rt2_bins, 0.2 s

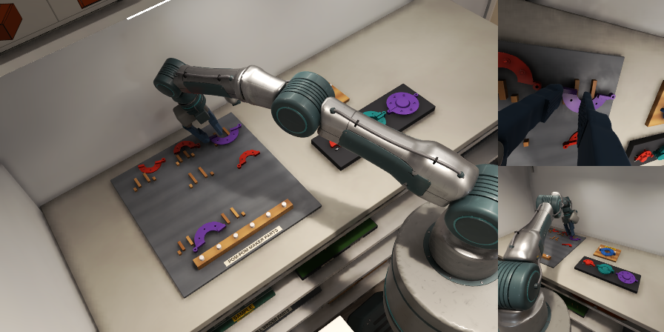R 730 195 49, -8 -30 -95, -22 -92 31, 29. Base. Camera -143 602 1074, 54 -30 -78, -60 -79 -11

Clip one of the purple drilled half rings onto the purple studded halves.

0 127 127 121 128 128 128 173 128 128 128
